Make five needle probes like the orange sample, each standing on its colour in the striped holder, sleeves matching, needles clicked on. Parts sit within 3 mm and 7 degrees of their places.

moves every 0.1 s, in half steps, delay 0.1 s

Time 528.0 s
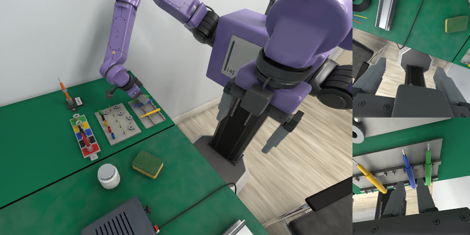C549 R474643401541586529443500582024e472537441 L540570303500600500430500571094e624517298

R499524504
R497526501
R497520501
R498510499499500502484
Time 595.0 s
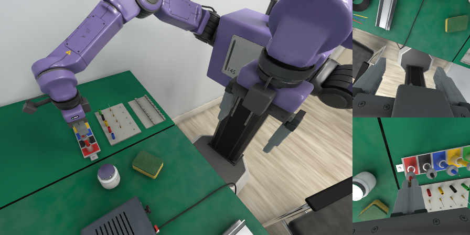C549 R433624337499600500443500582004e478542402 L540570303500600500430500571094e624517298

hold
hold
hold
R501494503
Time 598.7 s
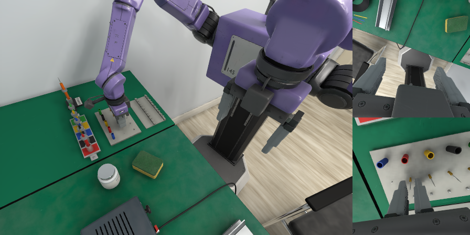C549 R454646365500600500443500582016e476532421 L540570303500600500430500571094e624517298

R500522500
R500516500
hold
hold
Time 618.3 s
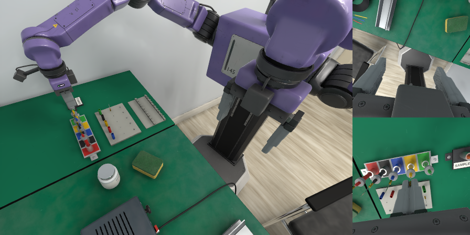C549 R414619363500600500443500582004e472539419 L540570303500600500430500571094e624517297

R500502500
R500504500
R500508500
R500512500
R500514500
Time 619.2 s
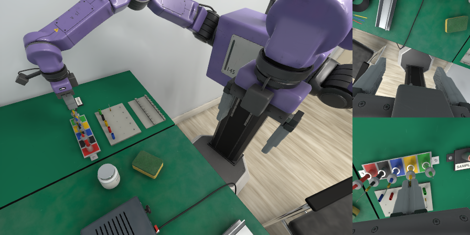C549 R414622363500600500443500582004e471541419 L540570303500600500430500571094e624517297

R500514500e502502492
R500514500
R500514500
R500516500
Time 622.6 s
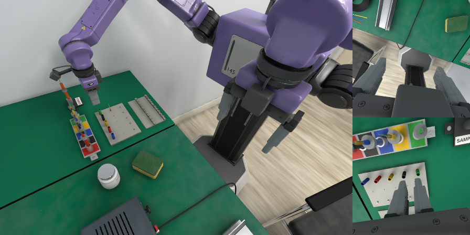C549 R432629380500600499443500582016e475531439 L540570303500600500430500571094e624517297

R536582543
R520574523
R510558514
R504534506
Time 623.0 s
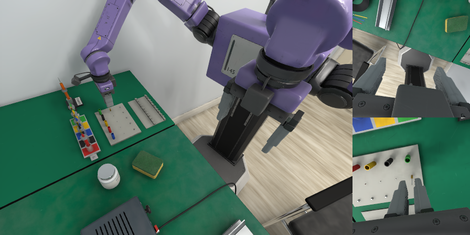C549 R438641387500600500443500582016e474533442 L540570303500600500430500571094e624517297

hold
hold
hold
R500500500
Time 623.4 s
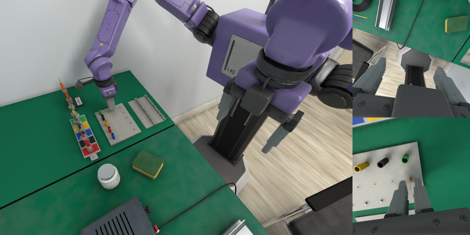C549 R438645388500600500443500582016e473535441 L540570303500600500430500571094e624517297

hold
R500504500
R500512500
R500520500
R500524500
R500520500
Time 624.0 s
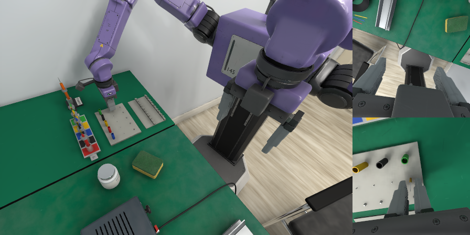C549 R438647388500600500443500582016e472536440 L540570303500600500430500571094e624517297

hold
hold
hold
R500500500500500500484
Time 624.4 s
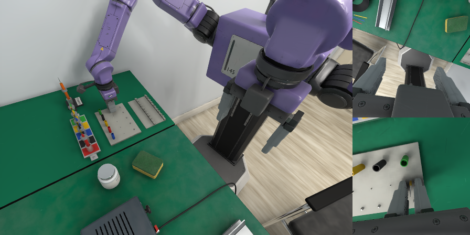C549 R438649388500600500443500582016e472537440 L540570303500600500430500571094e624517297

hold
hold
hold
R500494500
R500482500
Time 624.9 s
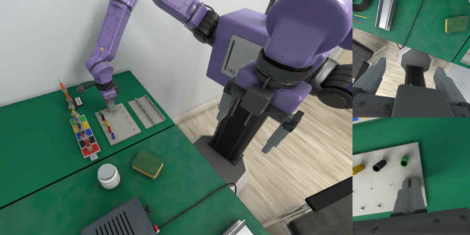C549 R438649388500600500443500582004e472537440 L540570303500600500430500571094e624517297

R500460500
R500440500e521466513
R496416499
R489396494
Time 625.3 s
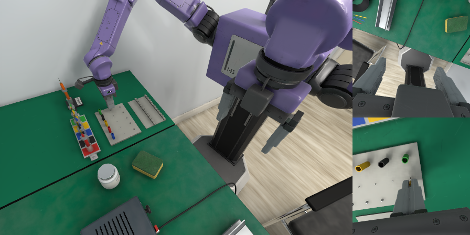C549 R438643388500600499443500582004e473535442 L540570303500600500430500571094e624517297

R471390484
R446396472
R421414459
R403430448
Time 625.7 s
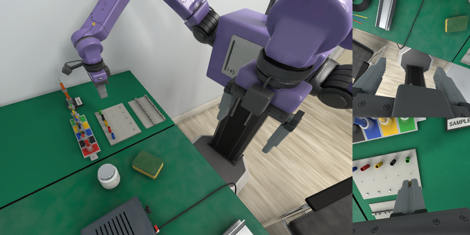C549 R433625385500600500443500582004e477529444 L540570303500600500430500571094e624517298

R395452443
R396472439
R410492446
R432504457
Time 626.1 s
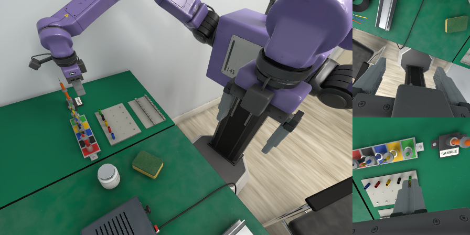C549 R416617376501600500443500582004e474533432 L540570303500600500430500571094e624517298

R457510471
hold
R491504495
hold
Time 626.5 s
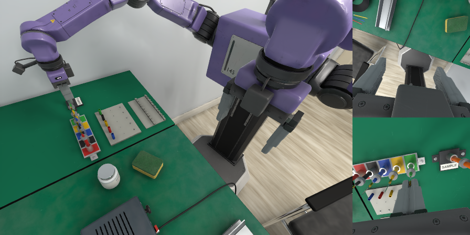C549 R409618372500600500443500582004e471540423 L540570303500600500430500571094e624517298

hold
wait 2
R502504501
R502506501
R500510500
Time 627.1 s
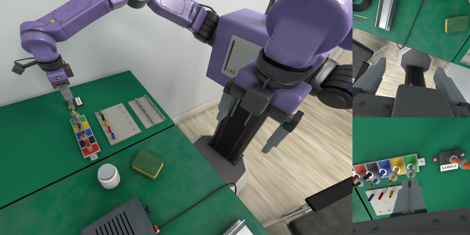C549 R408619372500600500443500582004e471541423 L540570303500600500430500571094e624517298

R500512500
R500514500
R500514500
R500514500
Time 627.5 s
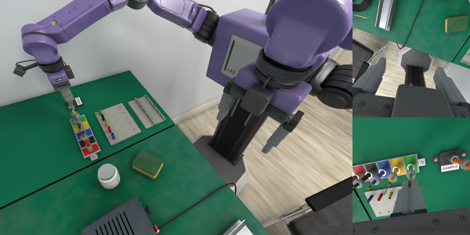C549 R408621371500600500443500582004e471541422 L540570303500600500430500571094e624517298

R500512500
R500512500
R500514500
R500514500e500502494
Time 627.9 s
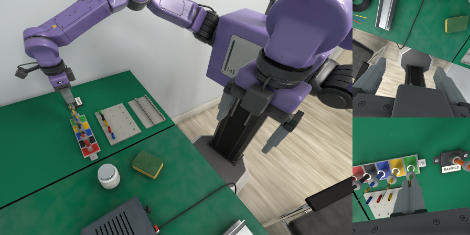C549 R408623371500600500443500582004e470542422 L540570303500600500430500571094e624517298

R502514501
R501518503
R499522502
R498502499500500500500
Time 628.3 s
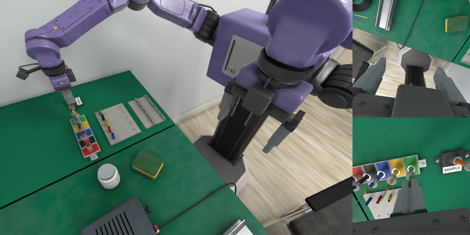C549 R409623371500600499443500582004e470542422 L540570303500600500429500571094e624517297

R497502501
hold
hold
hold
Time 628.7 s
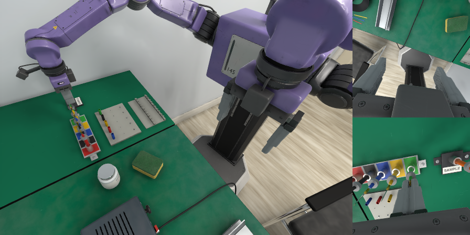C549 R408623371499600499443500582004e470542422 L540570303500600500430500571094e624517297

hold
R500494500503500499500
R499488502
R500486500
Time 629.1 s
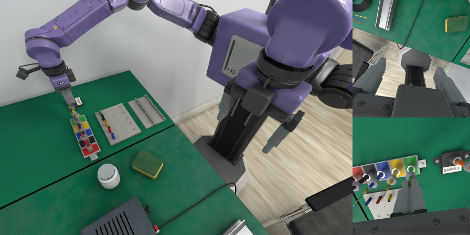C549 R408623371500600500443500582004e470542422 L540570303500600500430500571094e624517297

hold
hold
hold
hold
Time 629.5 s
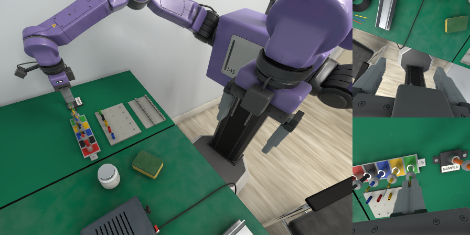C549 R409622371500600500443500582004e471541422 L540570303500600500430500571094e624517297

R500508500
R500514500500500500512
hold
hold
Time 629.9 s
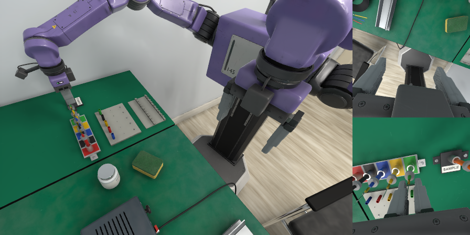C549 R408623371500600500443500582016e471542422 L540570303500600500430500571094e624517297

hold
R501500503
R510500508
R520500515
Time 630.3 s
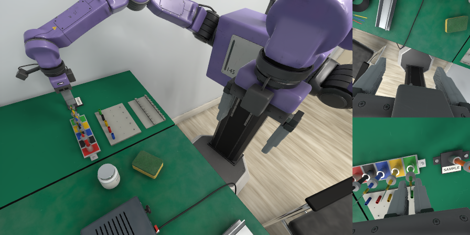C549 R409623372500600500443500582016e470542422 L540570303500600500430500571094e624517297

R543504529
R563512539500500500504
R575538541
R574564537
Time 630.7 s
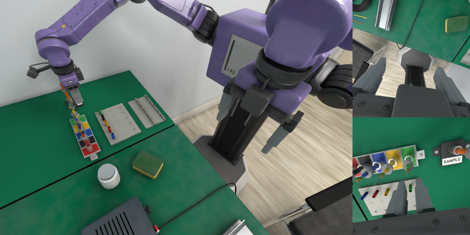C549 R417626377500600500443500582020e472536431 L540570303500600500430500571094e624517297

R567584528e499500529
R556586520e495508515
R544570514e496510507
R530550512e496508505
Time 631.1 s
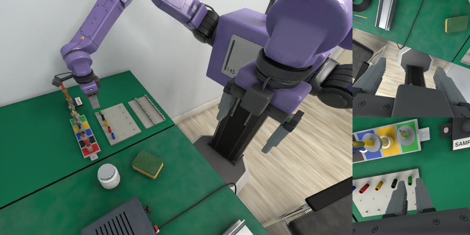C549 R427639381500600500443500582020e471537434 L540570303500600500430500571094e624517297

R517526507e499504504
Re499502502
hold
hold
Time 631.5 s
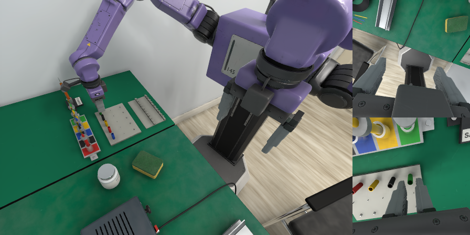C549 R429642382500600500443500582020e471538435 L540570303500600500430500571094e624517297

hold
R500506500
R500514500
R500520500
R500520500
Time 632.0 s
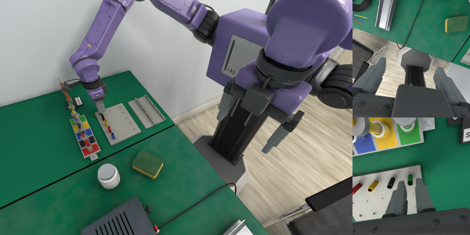C549 R429644382500600500443500582020e471539434 L540570303500600500430500571094e624517297

R500514500
hold
R500502500
R500500500500500500489
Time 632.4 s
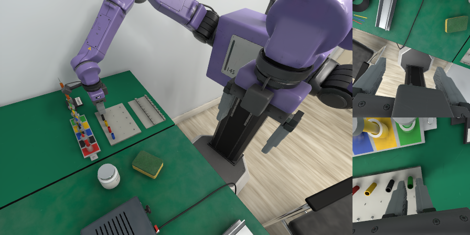C549 R429646382500600500443500582020e470539434 L540570303500600500430500571094e624517297

hold
hold
hold
R500498500
R500488500500500500497
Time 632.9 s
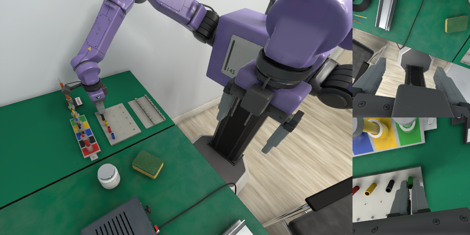C549 R429646382500600500443500582010e470540434 L540570303500600500430500571094e624517297

R500474500500500500507
R500452500
R500432500
R500408500
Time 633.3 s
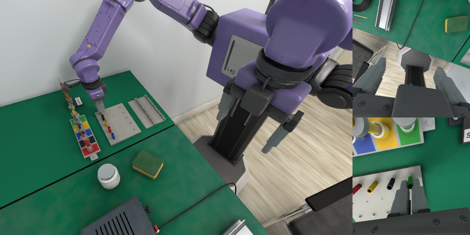C549 R429641382500600500443500582010e472536436 L540570303500600500430500571094e624517297

R499388497e529450520
R489378494e532450512
R476376490e527458500
R454386481e515476480
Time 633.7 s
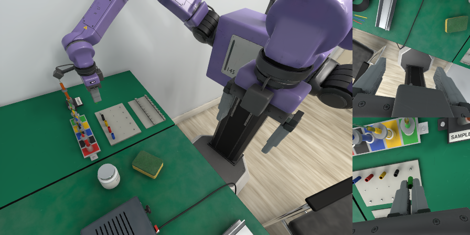C549 R428626382500600500443500582010e475530438 L540570303500600500430500571094e624517297

R433400472e503494459
R416428462e487520435
R412456455e480538420
R426484457e480546426
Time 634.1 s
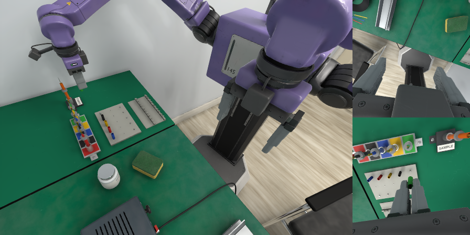C549 R417607377500600501443500582010e475530430 L540570303500600500430500571094e624517297

R448500466e484540444
R471506480e491528470
Re496512486
hold
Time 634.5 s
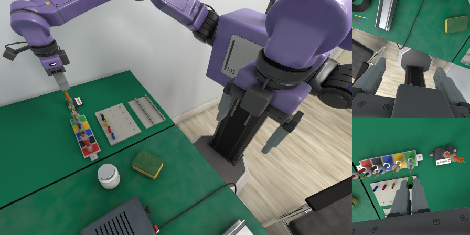C549 R409607372500600501443500582010e473536422 L540570303500600500430500571094e624517297

hold
hold
R500510500
R500520500
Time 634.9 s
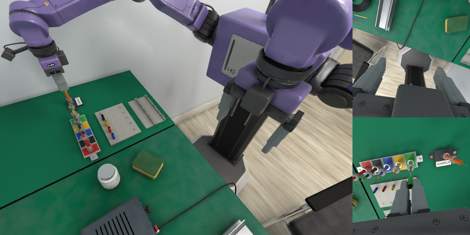C549 R408607372500600500443500582010e473536422 L540570303500600500430500571094e624517297

R500532500
R500538500
R500540500
R499536502
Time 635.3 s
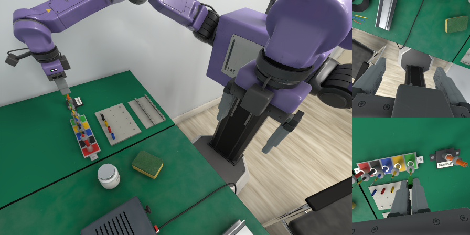C549 R408613372500600501443500582010e472538422 L540570303500600500430500571094e624517297

R501534503
R502530501
R502528501
R500528500
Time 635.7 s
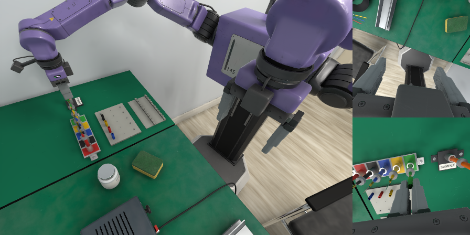C549 R408618372500600500443500582010e471540422 L540570303500600500430500571094e624517297

R500528500
R500528500
R500526500
R500522500
